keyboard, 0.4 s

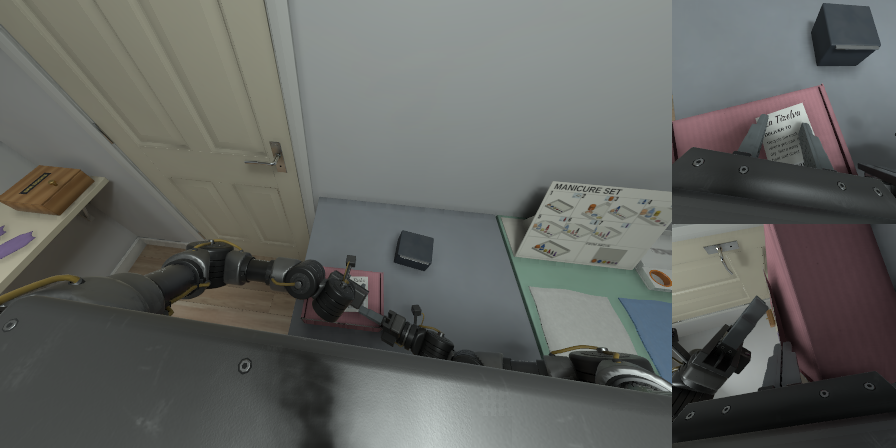R 83 704 159, -83 21 51, 18 98 -11, 0. L 60 687 240, 32 82 48, 83 0 -56, 44. Base. Head 8 56. Camera 801, 0 83 56, 100 0 0

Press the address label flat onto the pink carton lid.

L> f6 s1
